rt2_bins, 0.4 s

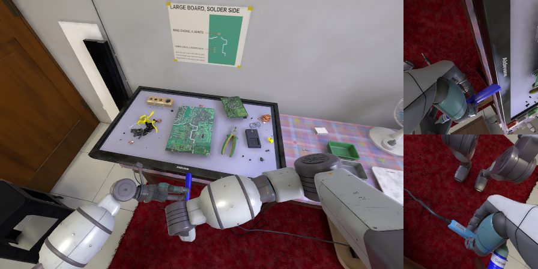R 390 41 520, 65 -9 -76, -75 11 -65, 13, tips 19 42 152, 28 75 154, 6 76 155. L 469 71 613, 0 -100 1, -9 1 100, 19, tips 22 -40 152, 30 -80 155, 6 -77 155. Base. Head 0 52. Camera 229 0 1323, 62 0 -78, 0 -100 0

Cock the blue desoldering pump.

0 150 127 128 128 128 128 255 128 128 128 128 128 128 128 128 128 136 128 127 128 133 126 246 127 128 128 128 127 128 128 128 128 128 128 128 128 128
